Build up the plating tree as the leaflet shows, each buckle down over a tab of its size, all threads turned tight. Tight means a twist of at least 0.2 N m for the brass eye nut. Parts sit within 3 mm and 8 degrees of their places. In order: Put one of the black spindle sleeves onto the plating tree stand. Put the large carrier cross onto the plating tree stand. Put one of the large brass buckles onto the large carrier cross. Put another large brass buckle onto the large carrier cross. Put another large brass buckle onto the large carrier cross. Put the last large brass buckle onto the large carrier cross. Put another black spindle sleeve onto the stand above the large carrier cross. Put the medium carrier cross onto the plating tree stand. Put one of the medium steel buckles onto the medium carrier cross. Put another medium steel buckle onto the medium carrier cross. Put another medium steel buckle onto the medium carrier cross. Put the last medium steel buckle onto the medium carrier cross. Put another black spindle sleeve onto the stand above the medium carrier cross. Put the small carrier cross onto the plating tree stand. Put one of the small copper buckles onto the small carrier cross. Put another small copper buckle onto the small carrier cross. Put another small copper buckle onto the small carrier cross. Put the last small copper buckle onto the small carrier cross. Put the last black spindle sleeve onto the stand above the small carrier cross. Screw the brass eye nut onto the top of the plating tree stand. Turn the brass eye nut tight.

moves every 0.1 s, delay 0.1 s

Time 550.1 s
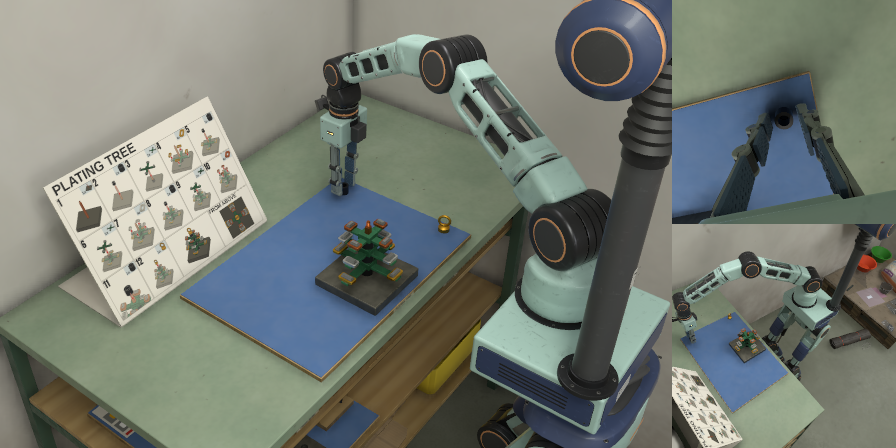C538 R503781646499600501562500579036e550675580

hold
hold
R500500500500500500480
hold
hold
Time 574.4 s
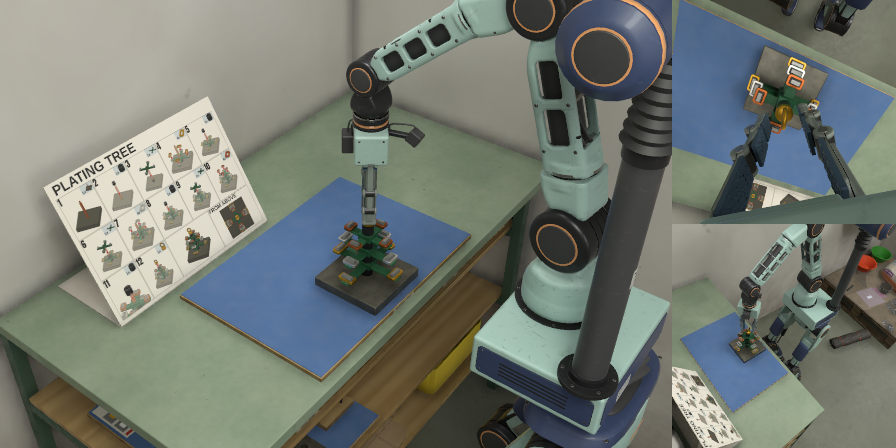C538 R514742570499600501510501401039e572623526

R500501500500444500500e505500506
R500501500500444500500
R500500500500445500500
R500499500500445500500
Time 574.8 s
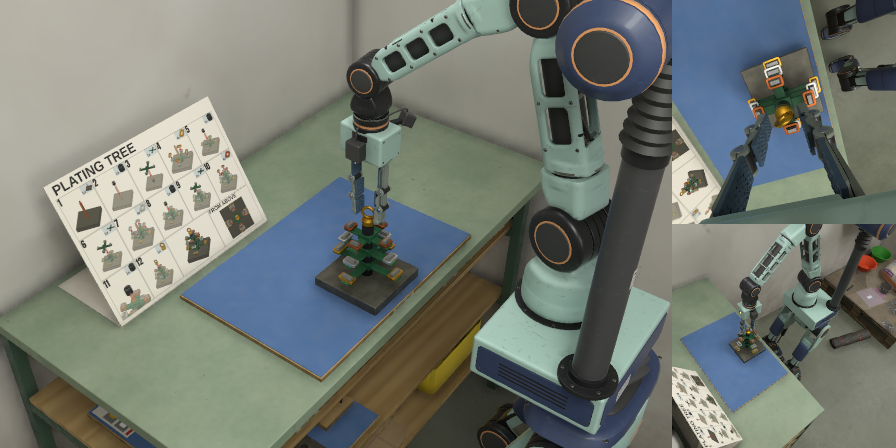C538 R514742570499600501574501433039e574623528

R500500500500444500500
R500500500500445500500
R500500500500444500500
R500500500500444500500
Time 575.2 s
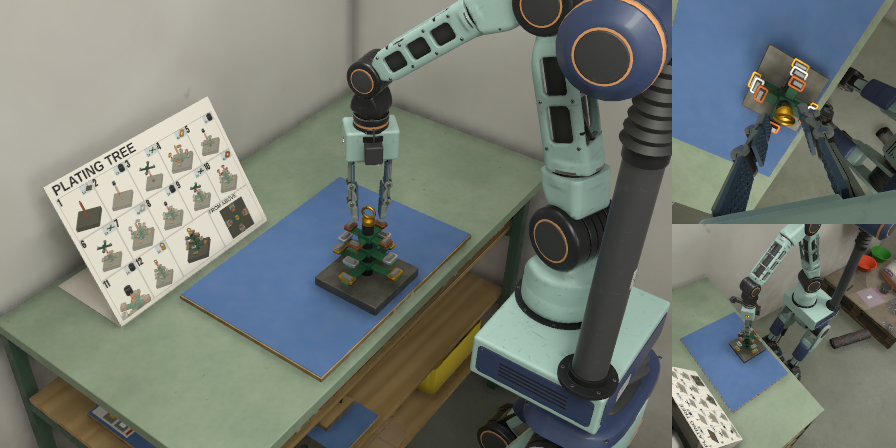C538 R514742570499600501600501510039e575623529

R500500500500445500500
R500500500500445500500
R500500500500444500500
R500500500500444500500e505501508
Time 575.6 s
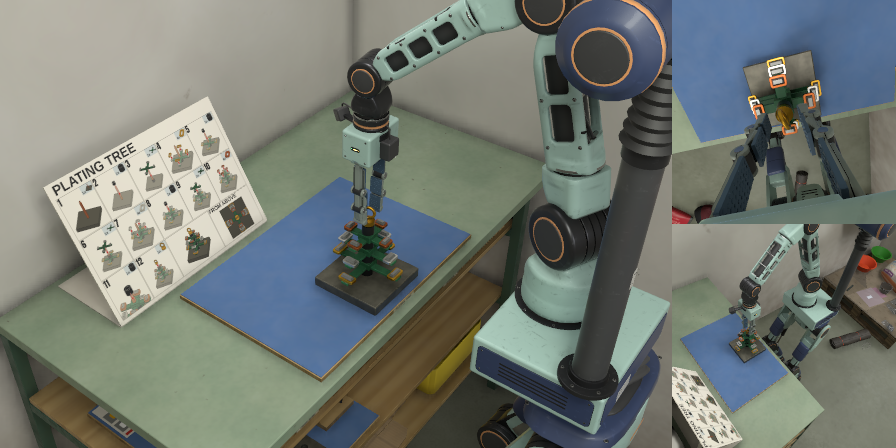C538 R514742570499600501551500586039e576623531

R500500500500444500500
R500500500500445500500
R500500500500445500500
R500500500500445500500
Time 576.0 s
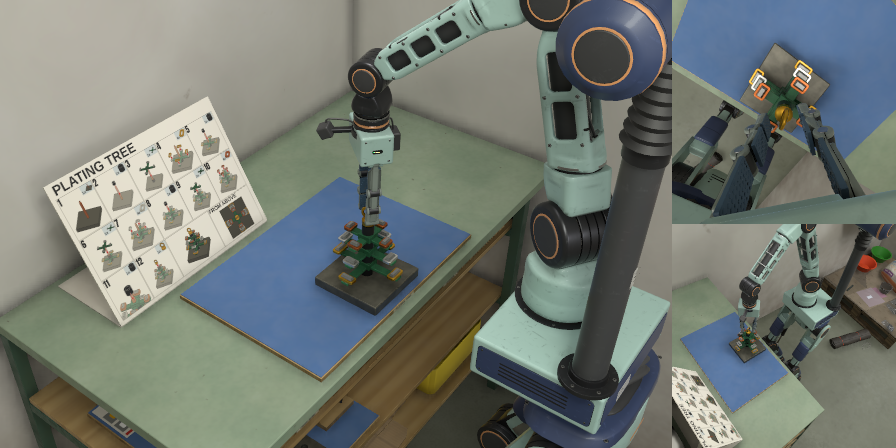C538 R514742570499600501469499595039e578623534

R500500500501445500500
R500500500501445500500
R500500500500444500500
R500500500500444500500e508504513
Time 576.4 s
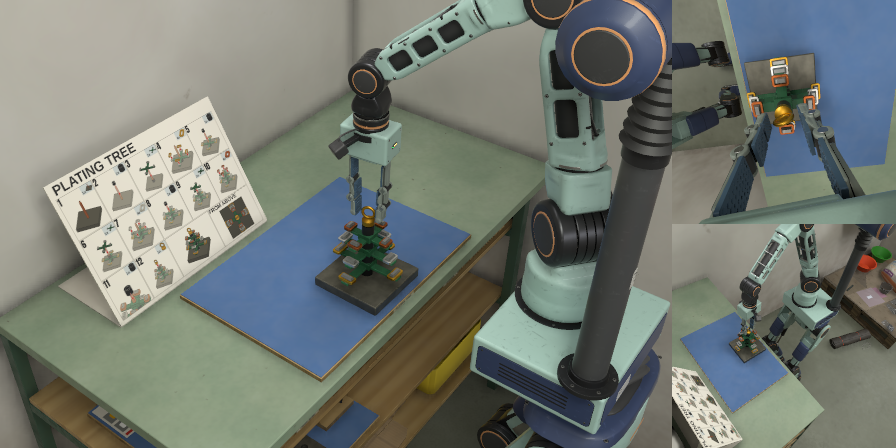C538 R514742570499600501409499542039e580624536

R500500500500444500500
R500501500500445500500
R500500500500445500500
R500500500500444500500
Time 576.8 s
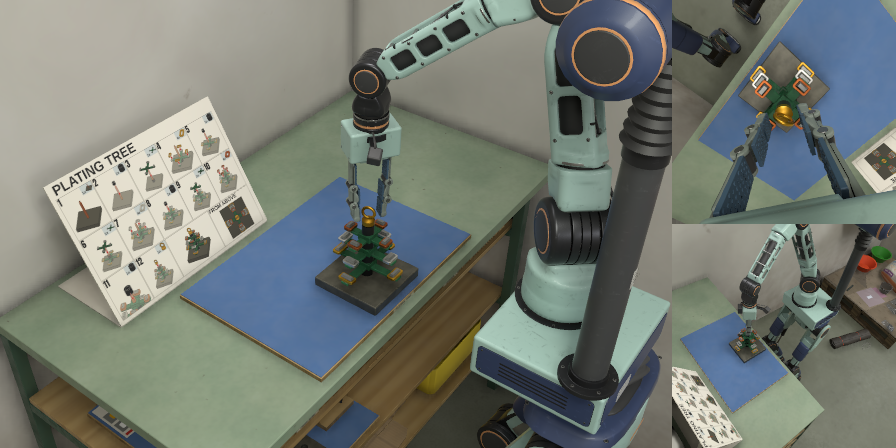C538 R514742570499600501408499460039e583626542

R500501500500444500500e515512528
R500501500500459500500e516514531
R500500501500482500500
hold
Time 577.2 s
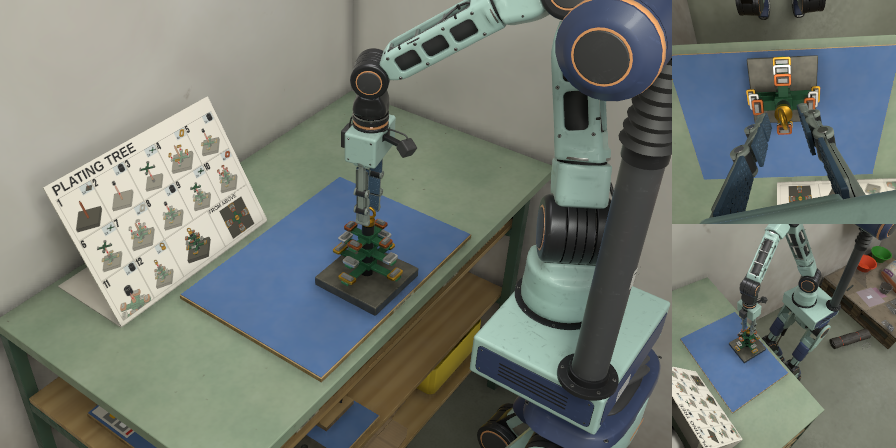C538 R514743570499600501461500408039e589630552

hold
R500500500500501500461
hold
hold
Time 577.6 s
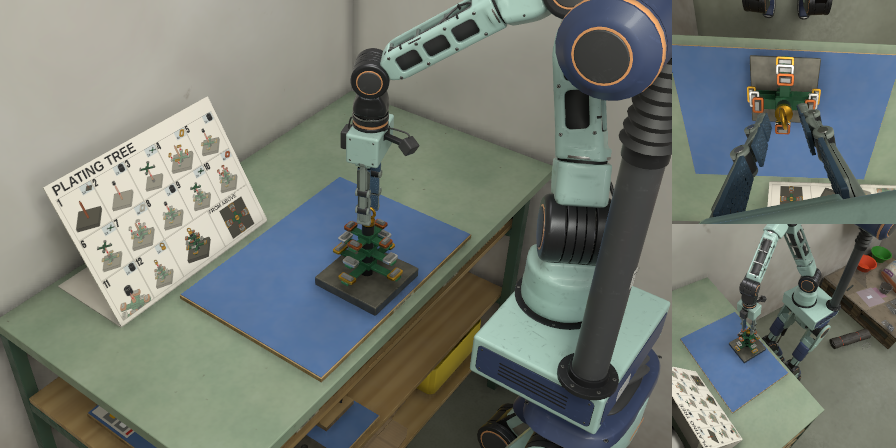C538 R514742570499600501464501407039e589630553

hold
hold
hold
hold
hold
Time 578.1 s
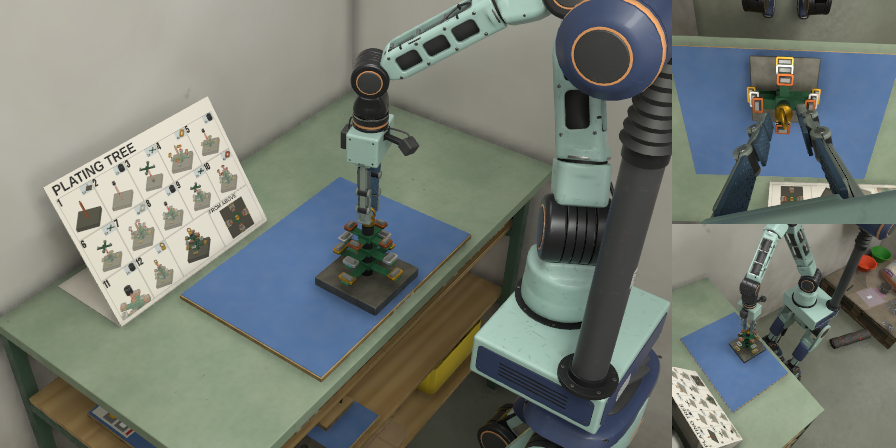C538 R513742570499600501464501407029e589630553

hold
hold
hold
hold
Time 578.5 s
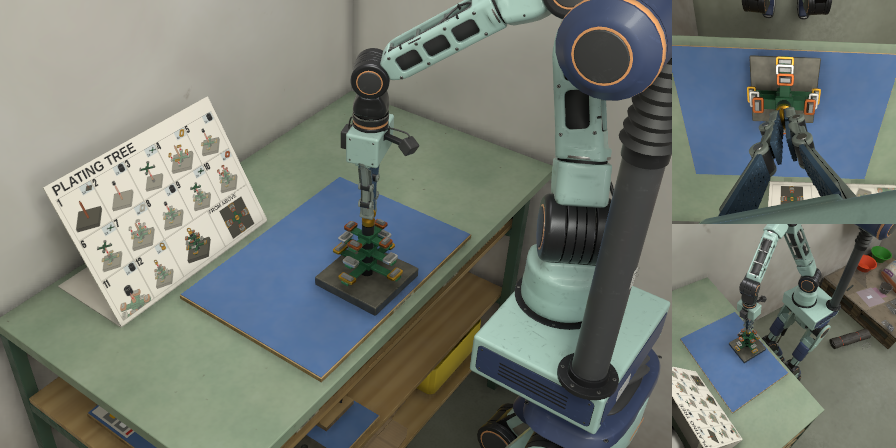C538 R514743570499600501464501407005e589630553

hold
R500500500500514500500e502502503
R501500500500537500500
R501500500500551500500
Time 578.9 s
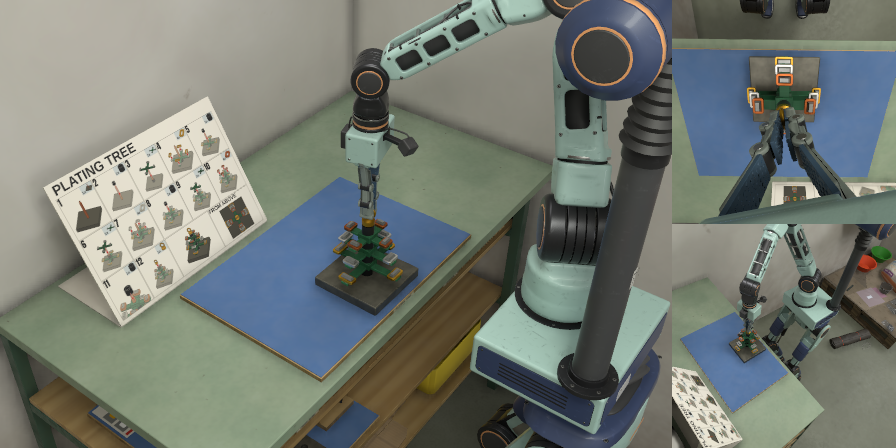C538 R514743570499600501457500410005e589631553

R501500500500555500500
R500500500500556500500
R500500500500556500500
R500500500500556500500
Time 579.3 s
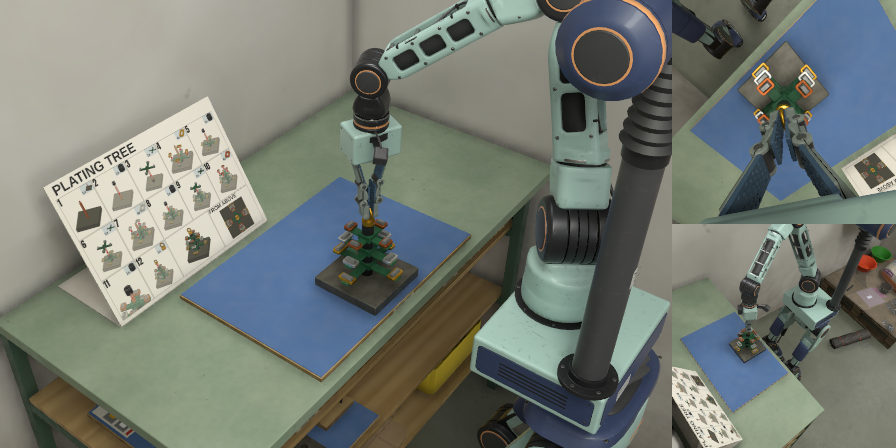C538 R514743570499600501405499468005e585627545

R500500500500556500500
R500500500500555500500
R500500500500555500500
R500500500500556500500
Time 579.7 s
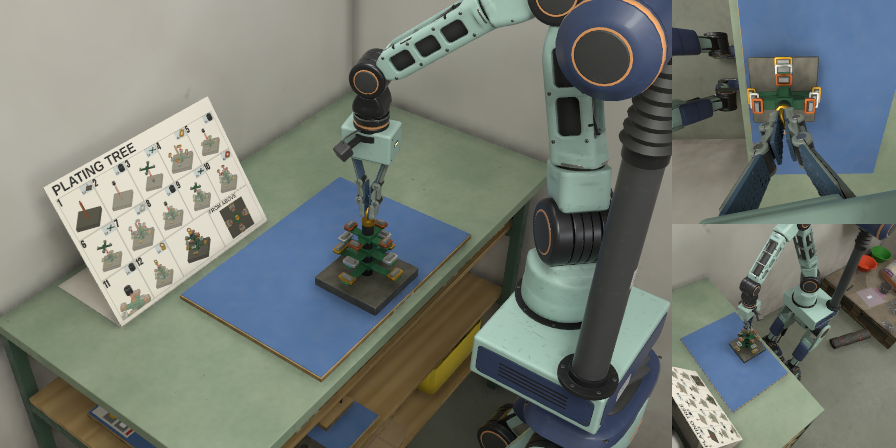C538 R514743570499600501408499540005e581625538

R500500500500555500500
R499500500500555500500
R499500500500556500500
R499500500500556500500
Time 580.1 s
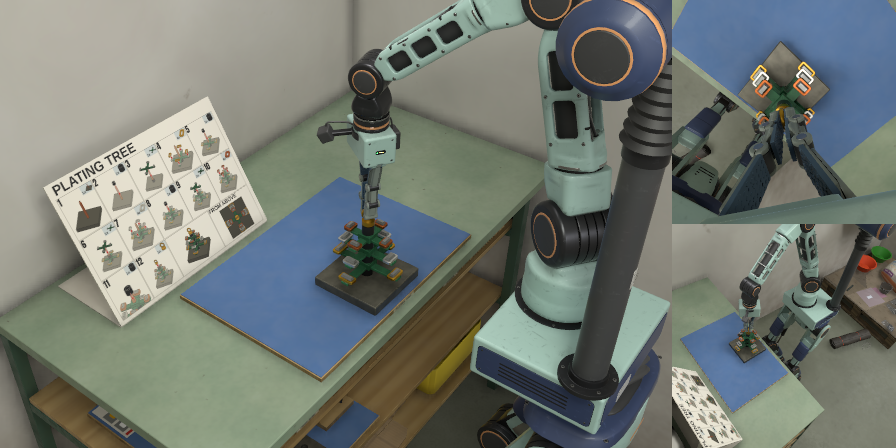C538 R514743570499600501478499598005e578624535

R499500500500555500500
R499500500500555500500
R500500500500555500500
R500500501500555500500e499500498
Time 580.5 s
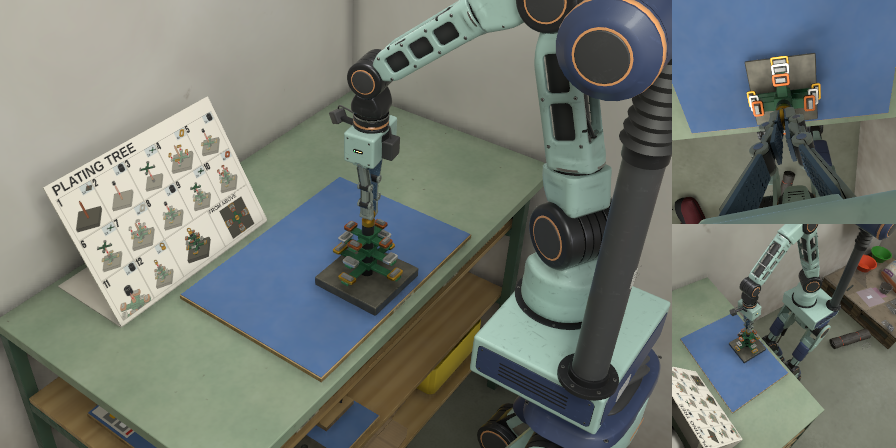C538 R514743570499600501558500581005e576623532

R500500501500556500500
R500500501500555501500
R500500501500556500500
R500500501500556500500
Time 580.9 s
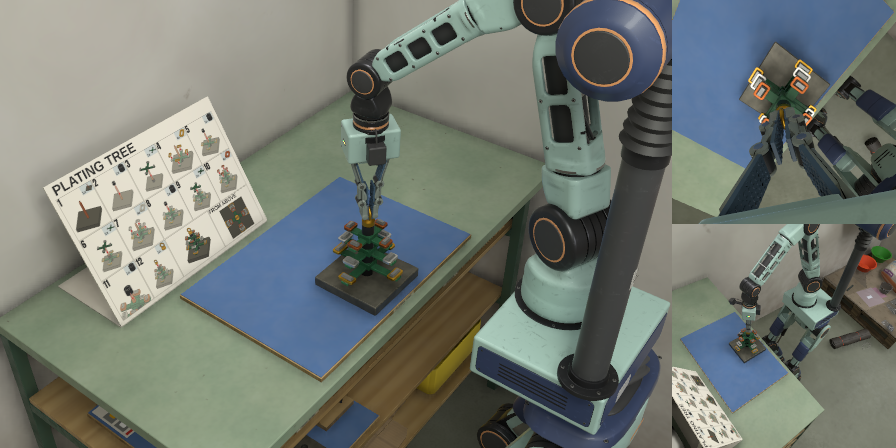C538 R514743570499600501599501512005e575623530

R500500501500555500500
R500500501500556500500
R500500501500556500500
R500500501500556500500
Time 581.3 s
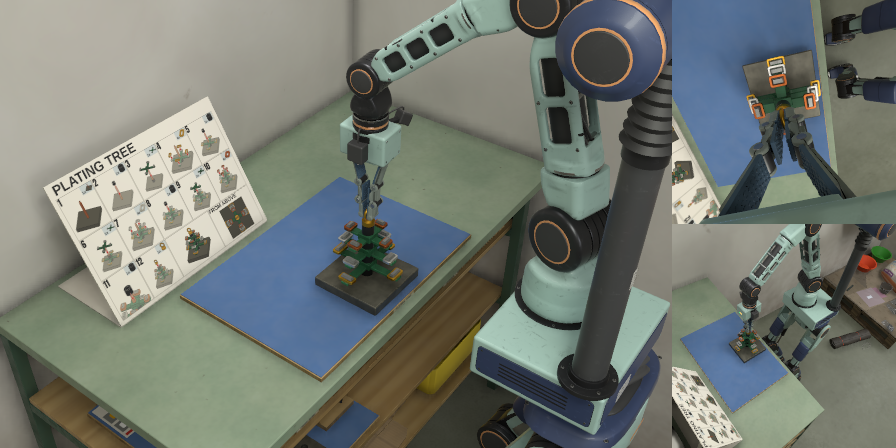C538 R513743570499600501575501434005e574623529

R501500501500555500500
R501500500500556500500
R501500500500555500500
R501500500500541500500
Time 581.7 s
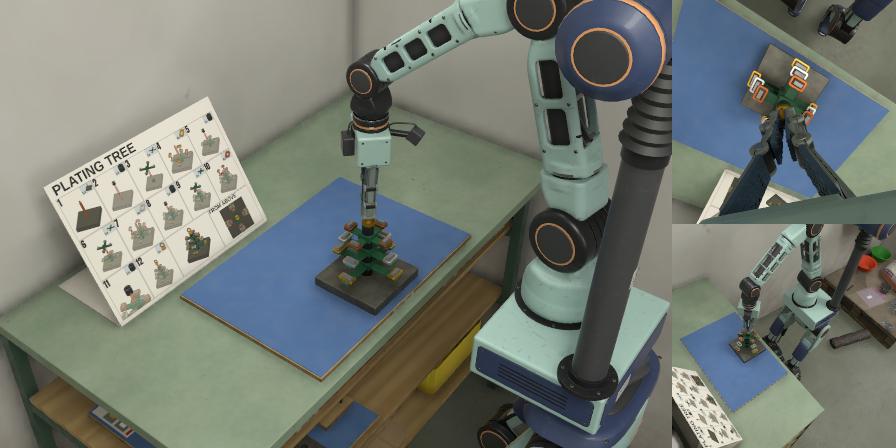C538 R513743570499600501501501400005e572623527

R501500500500519500500
hold
hold
R501500500500499500533
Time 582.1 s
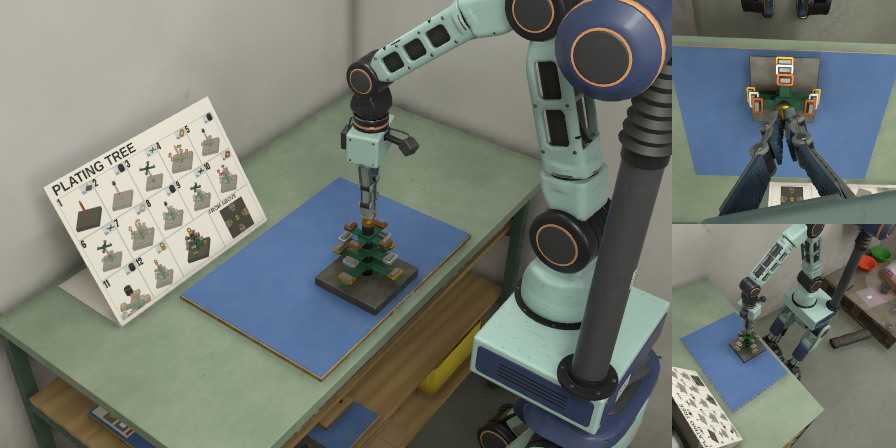C538 R513743570499600501464500407005e572623526

hold
hold
hold
hold
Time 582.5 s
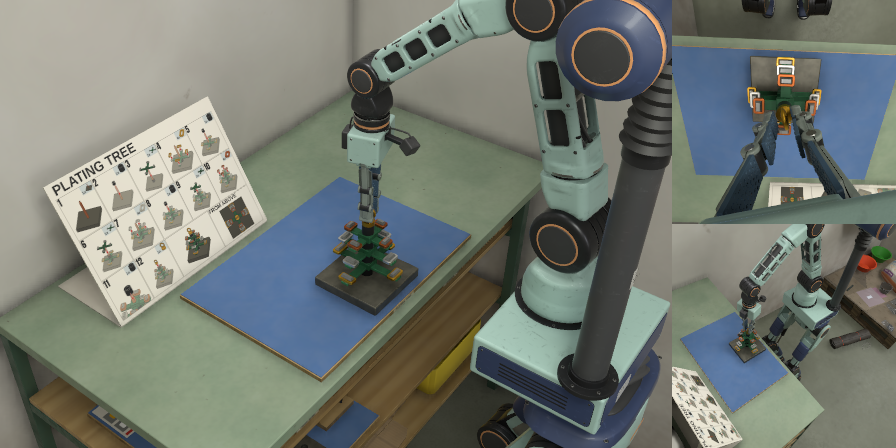C538 R514743570499600501465500406027e572623526

hold
R499500500500495500500
R499500500500475500500e503500504
R500500500500455500500
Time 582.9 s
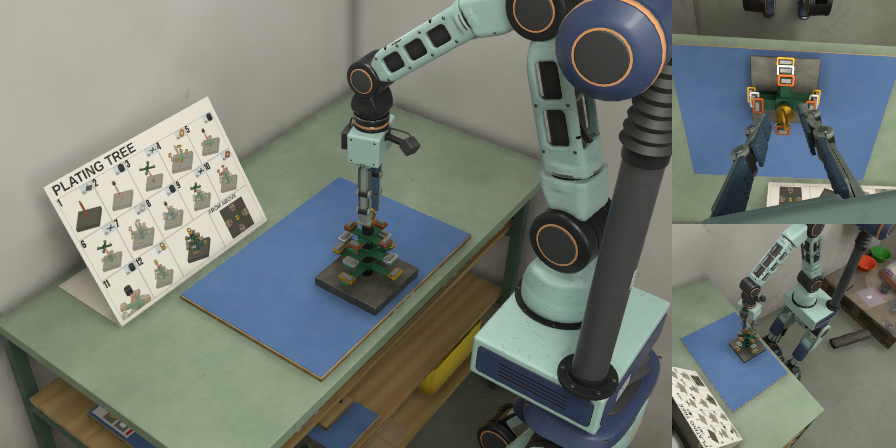C538 R514743570499600501466500406039e572623526

R501500500500446500500
R500500500500444500500
R500500500500444500500
R500500500500444500500
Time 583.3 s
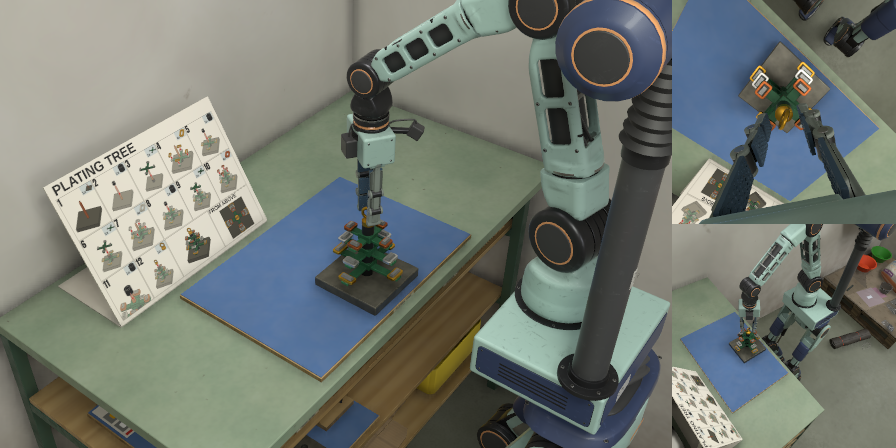C538 R514743570499600501541501409039e573623528

R500500500500444500500
R500500500500444500500
R500500500500445500500
R500500500500444500500e505500506
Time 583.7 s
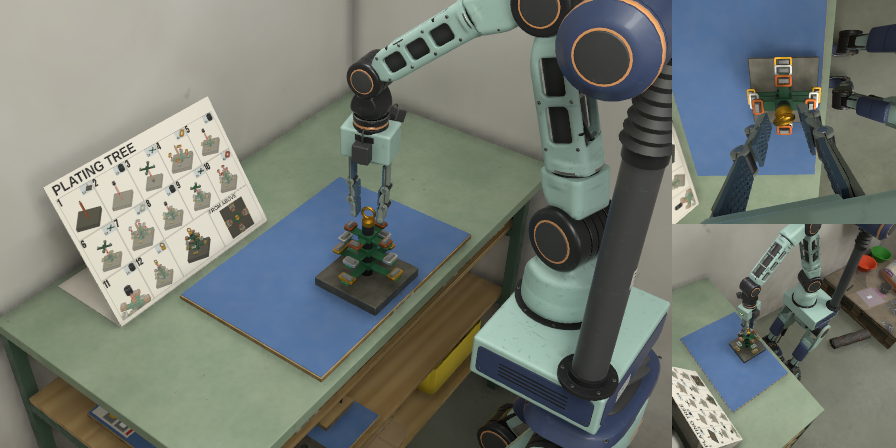C538 R514743570499600501591501459039e574623529

R500500500500444500500
R501500501500445500500
R500500500500444500500
R500500500500444500500
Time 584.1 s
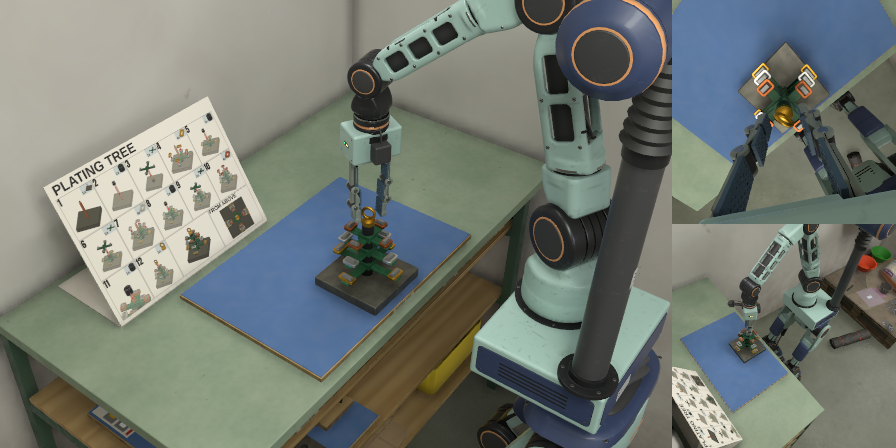C538 R514743570499600501587500550039e576623531

R500500500500444500500
R500500500500445500500
R500500500500445500500
R500500500500445500500e506502509
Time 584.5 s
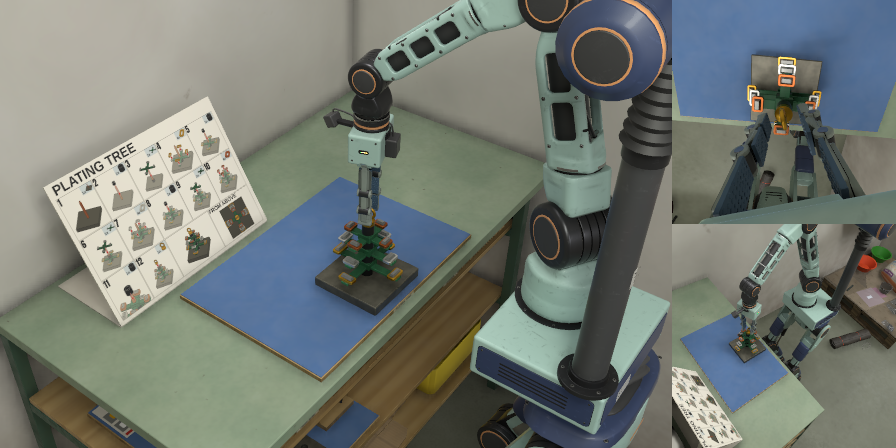C538 R514743570499600501520500598039e577623533

R500500500500444500500
R500500500500444500500
R500500499500445500500
R500500500501445500500
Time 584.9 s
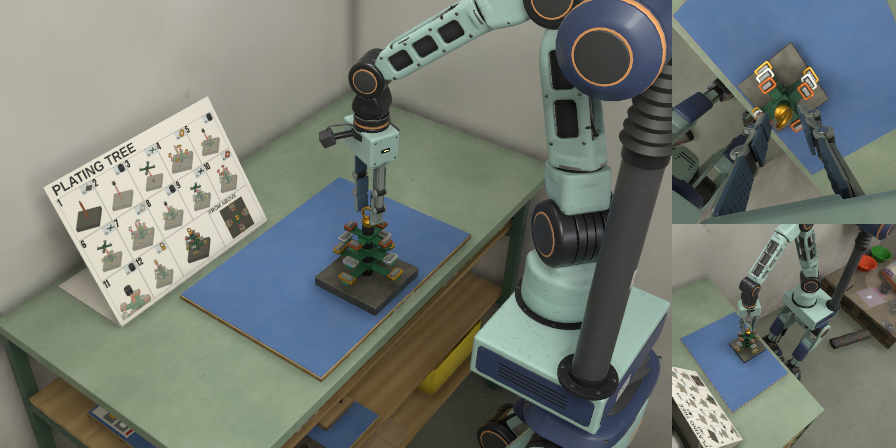C538 R514743570499600500441499581039e580624537

R500500500501444500500
R500500500500444500500e508504514
R500500500500445500500
R500500501500445500500
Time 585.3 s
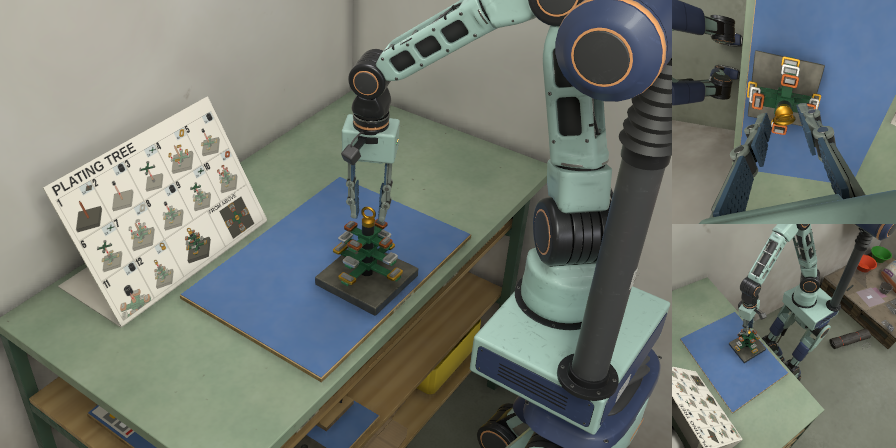C538 R514743570499600501401499510039e582625541

R500500500500445500500
R500500500500445500500
R500501500500445500500e513511524
R500501500500449500500e517517533
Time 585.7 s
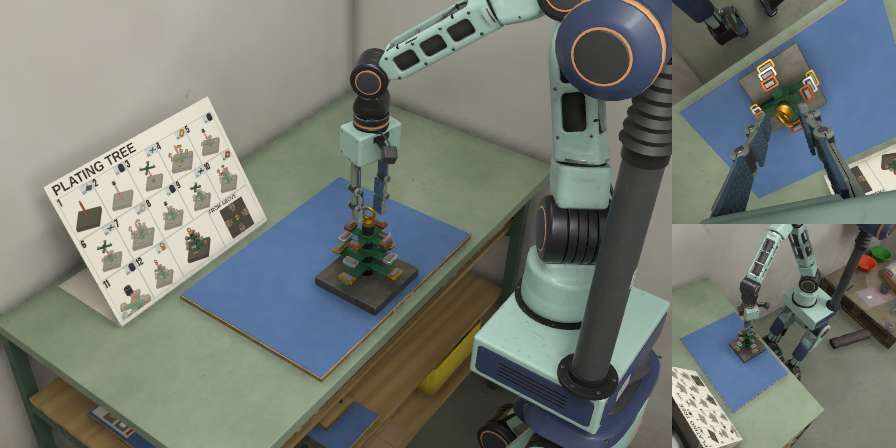C538 R514743570499600501426500433039e587628548

R500500501500470500500
hold
hold
hold
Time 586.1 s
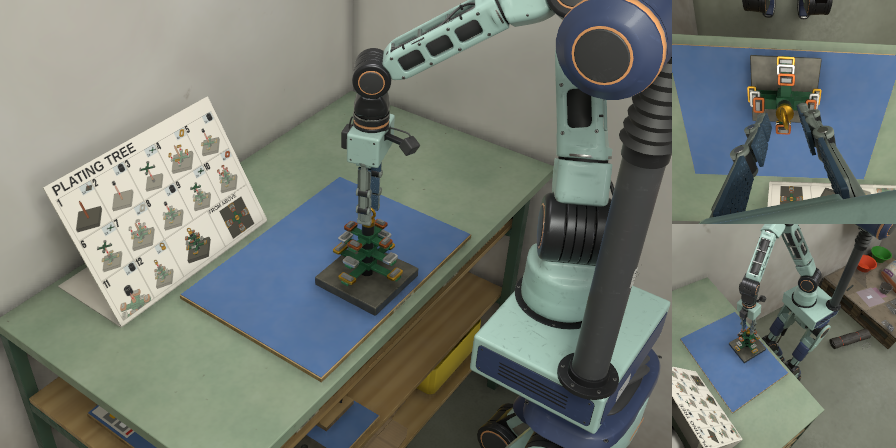C538 R514743570499600501465500406039e591632556

R500500500500500500461
hold
hold
hold
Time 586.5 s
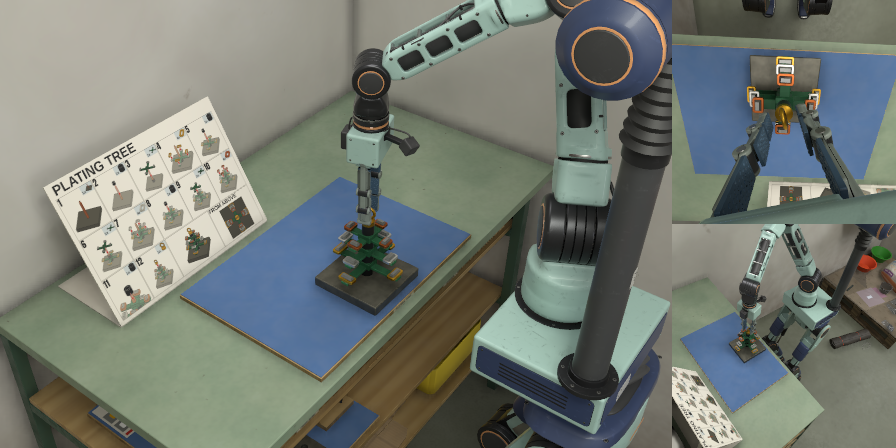C538 R514743570499600501465500406030e591632556

hold
hold
hold
hold
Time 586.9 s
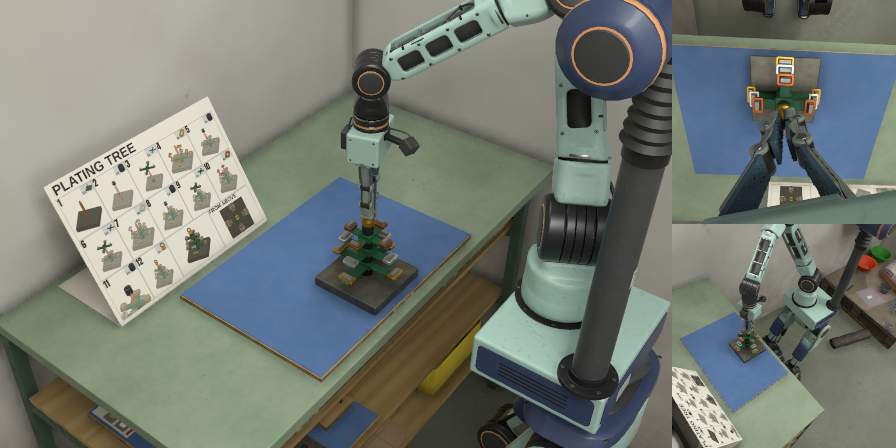C538 R514743570499600501465500406005e591632556

R500500500500505500500
R500500500500526500500
R500500500500546500500
R500501500500554500500
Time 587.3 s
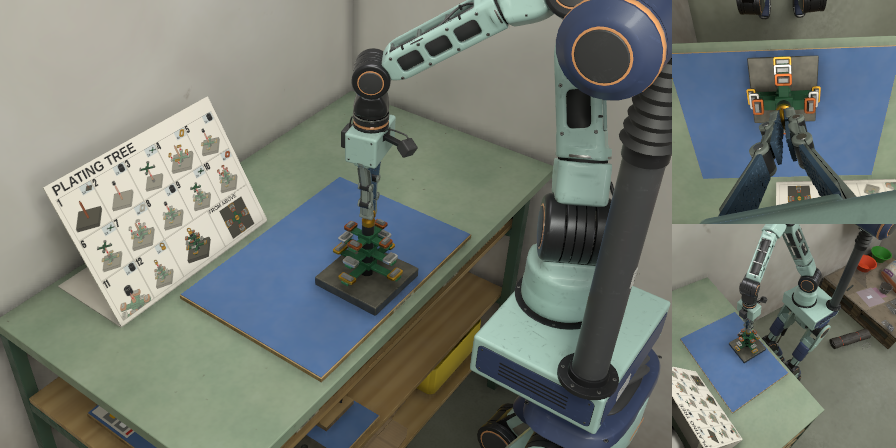C538 R514743570499600501450500413005e590631554

R500501500500555500500
R500501500500556500500
R500501500500556500500
R500500500500556500500
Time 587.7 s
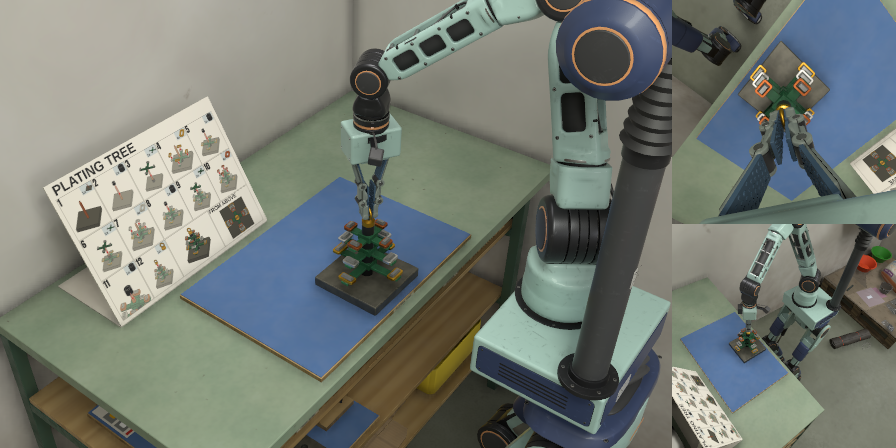C538 R514743570499600501403499478005e585627545

R500500500500555500500
R500500500500555500500e494498492
R500500500500555500500
R500500500500555500500
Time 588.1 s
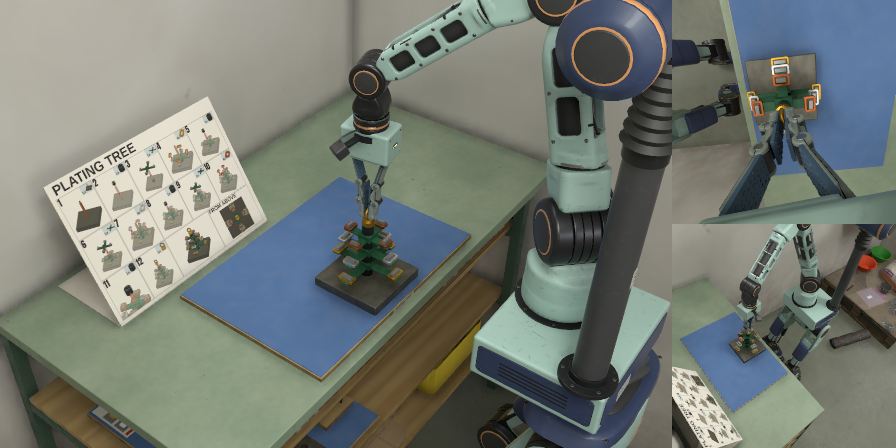C538 R514743570499600501418499557005e581625539

R500500500500555500500
R500500500500555500500
R499500500500556500500
R499500500500556500500
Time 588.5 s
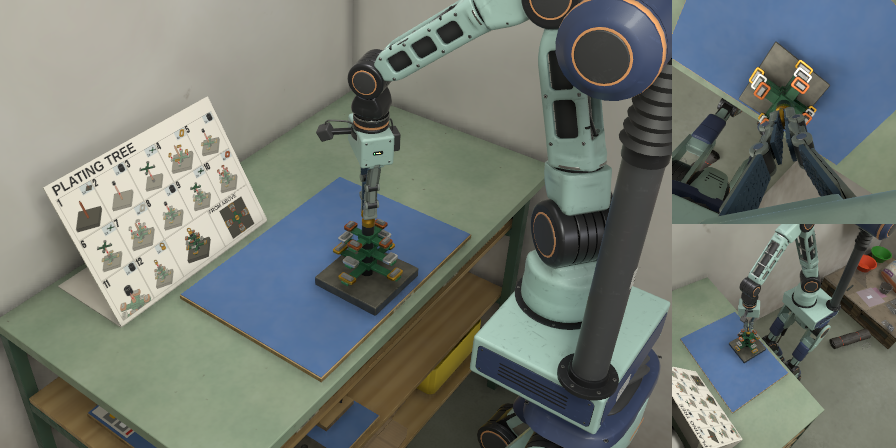C538 R514743570499600501487499599005e578624535

R500500500500555500500
R500500500500556500500
R500500500500556500500
R500500500500555500500
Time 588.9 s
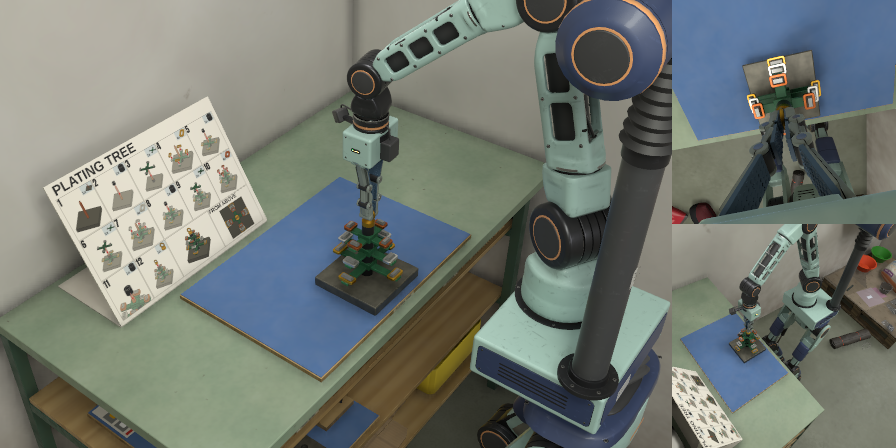C538 R514743570500600501565500576005e576623532

R500500500500556500500
R500500501500556500500
R500500501500555500500e500500498
R500500501500556500500
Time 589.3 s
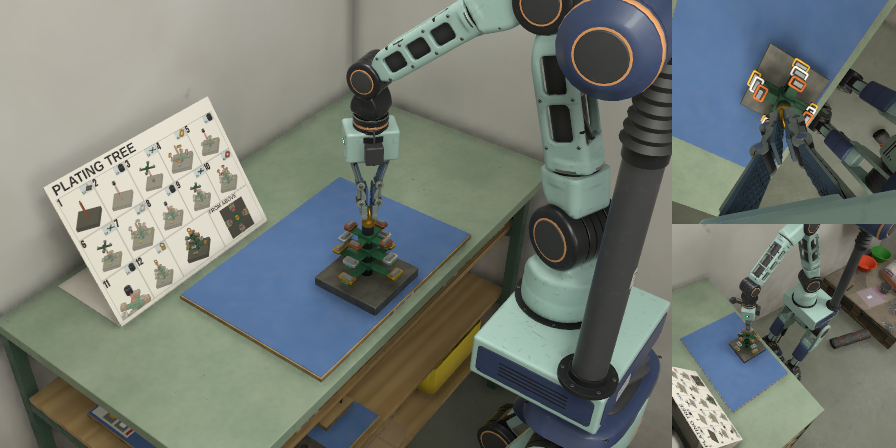C538 R514743570500600500600500502005e575623530

R500500501500556500500
R500500500500555500500
R500500500500555500500
R500500500500555500500
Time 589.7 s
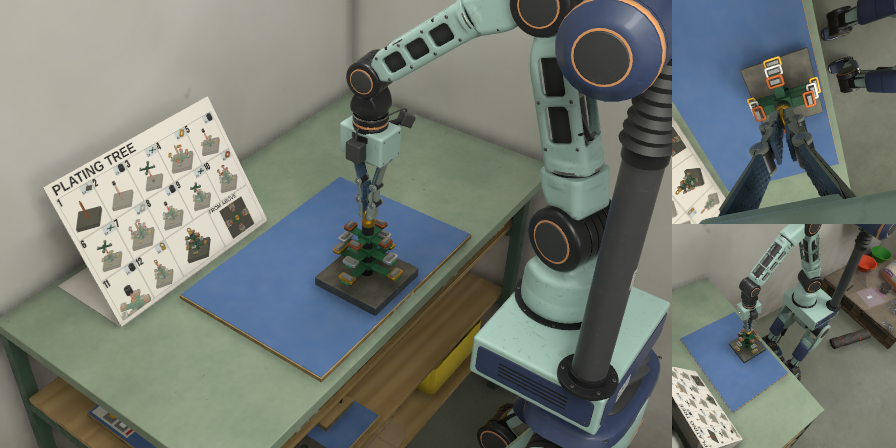C538 R514743570499600500569501427005e574623529

R500500500500556500500
R501500500500556500500
R501500500500550500500
R501500500500530500500
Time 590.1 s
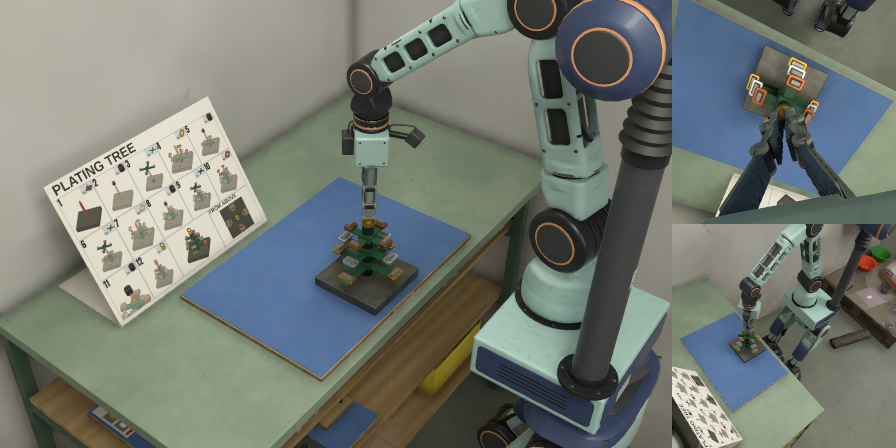C538 R513743570499600500492500400005e573623527

hold
hold
R500500500500500500533
hold
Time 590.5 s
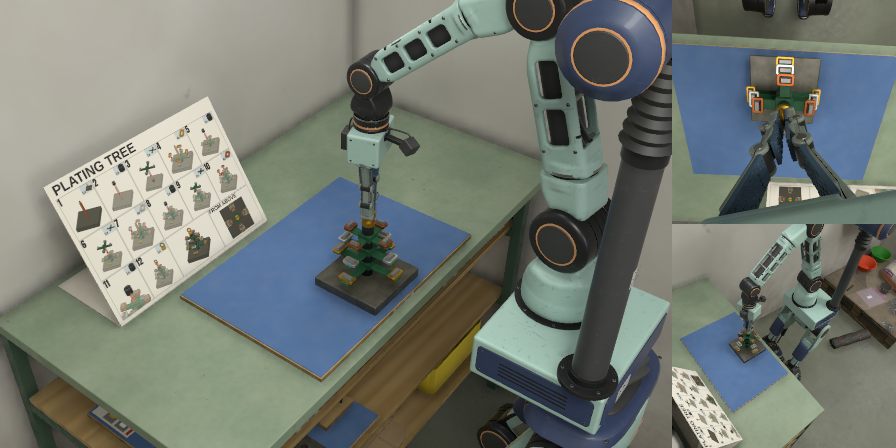C538 R513743570499600501466500406005e572623527

hold
hold
hold
hold
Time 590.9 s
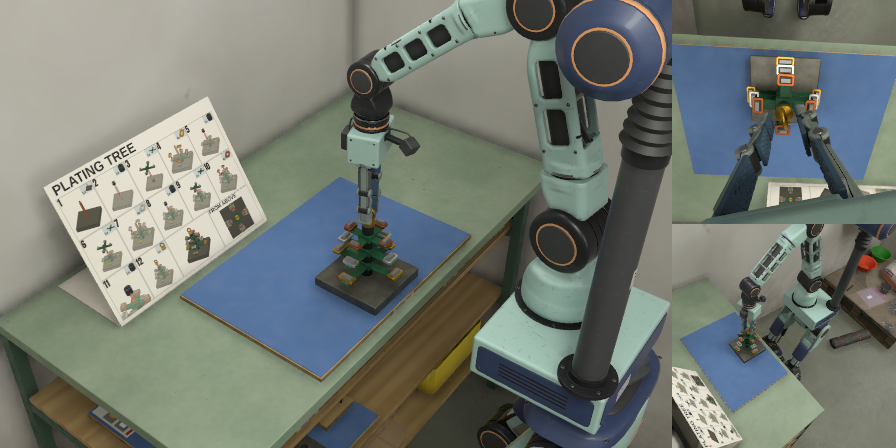C538 R514743570499600501466500406038e572623527

hold
R500500500500486500500
R500500500500465500500
R500500500500452500500
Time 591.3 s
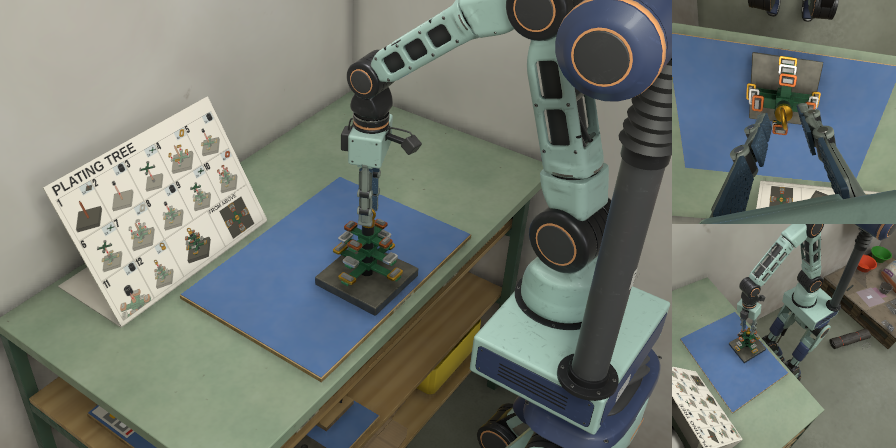C538 R513743570499600500481500402039e572623527

R500500500500449500500e504500506
R501500500500448500500
R501500501500448500500
R500500500500447500500
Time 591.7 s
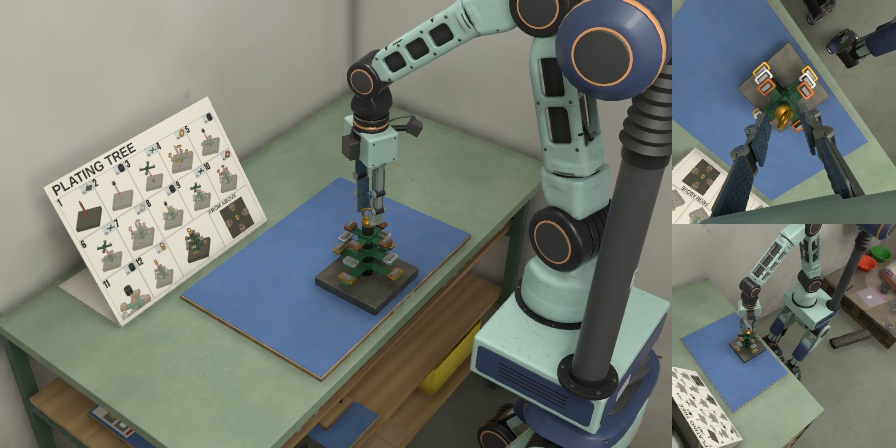C538 R514743570499600500546501411039e574623529

R499500500500448500500
R500500500500448500500
R500500500500448500500
R500500500500448500500
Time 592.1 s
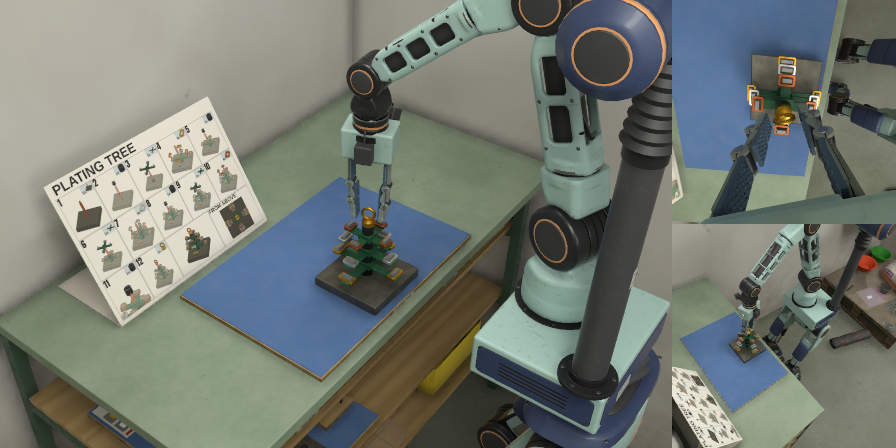C538 R514743570499600501598501479039e574623530

R500500500500448500500
R500500500500448500500
R500500500500448500500e505501507
R500500500500448500500
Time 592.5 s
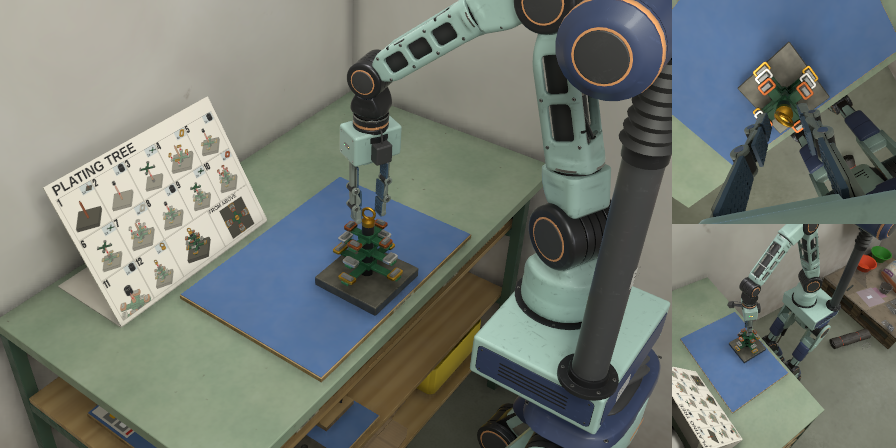C538 R514743570499600501584500555039e576623531

R501500500500448500500
R500500499500462500500
R500500500500483500500
R500500501500496500500
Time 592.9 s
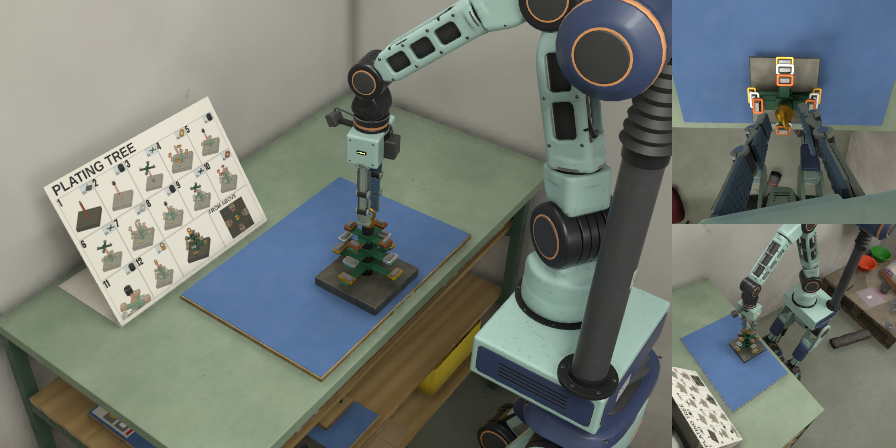C538 R514743570499600501535500594039e577623533

R500500500
R500500499500500500461
hold
R500500500
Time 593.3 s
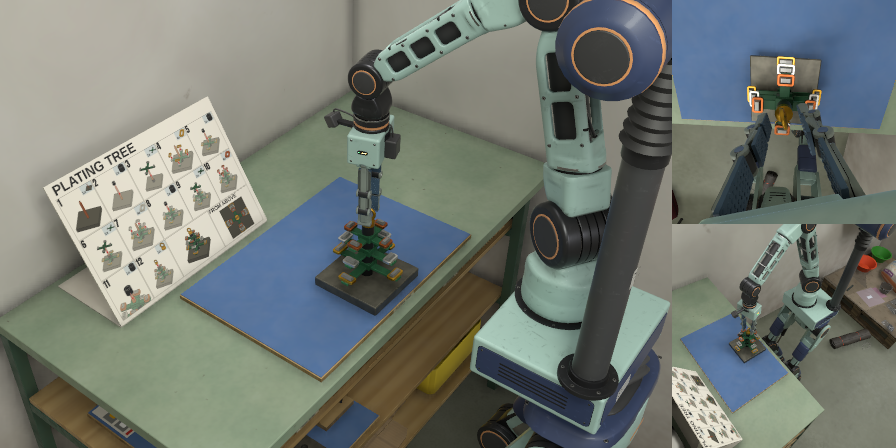C538 R514743570499600501534500594039e577623534

hold
hold
hold
hold
